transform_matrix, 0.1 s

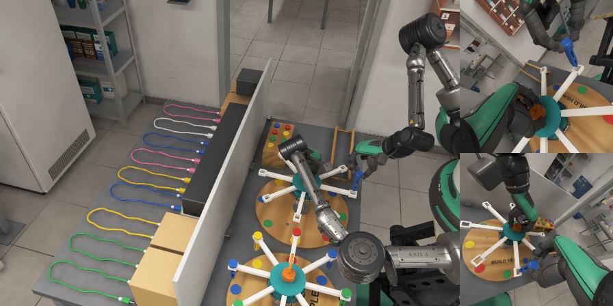R 311 -51 225, 1 1 -100, 80 -60 0, 14, tips 15 32 124, 25 60 125, 6 62 125, -10 42 56, -22 42 51. L 457 -54 157, 1 -1 -100, 38 92 -1, 23, tips 17 -25 124, 23 -64 125, 4 -63 125, -12 -59 122, -28 -62 109. Base. Camera 450 790 1023, 22 -70 -68, -96 -29 -1
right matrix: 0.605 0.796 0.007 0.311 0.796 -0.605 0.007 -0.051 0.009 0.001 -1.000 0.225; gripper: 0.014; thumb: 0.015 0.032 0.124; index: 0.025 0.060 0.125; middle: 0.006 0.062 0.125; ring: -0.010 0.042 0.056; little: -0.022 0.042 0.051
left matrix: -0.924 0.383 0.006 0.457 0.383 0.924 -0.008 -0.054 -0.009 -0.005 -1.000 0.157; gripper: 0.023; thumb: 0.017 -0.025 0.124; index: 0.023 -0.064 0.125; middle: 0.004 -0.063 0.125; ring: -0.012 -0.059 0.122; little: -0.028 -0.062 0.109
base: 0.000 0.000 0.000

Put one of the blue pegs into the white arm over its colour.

right matrix: 0.611 0.792 -0.005 0.311 0.792 -0.611 0.010 -0.049 0.005 -0.010 -1.000 0.219; gripper: 0.000; thumb: 0.018 0.057 0.114; index: 0.022 0.047 0.120; middle: 0.005 0.049 0.119; ring: -0.011 0.043 0.056; little: -0.021 0.041 0.052
left matrix: -0.921 0.390 0.000 0.457 0.390 0.921 -0.005 -0.053 -0.002 -0.004 -1.000 0.141; gripper: 0.008; thumb: 0.020 -0.064 0.107; index: 0.020 -0.043 0.117; middle: 0.004 -0.054 0.121; ring: -0.012 -0.060 0.122
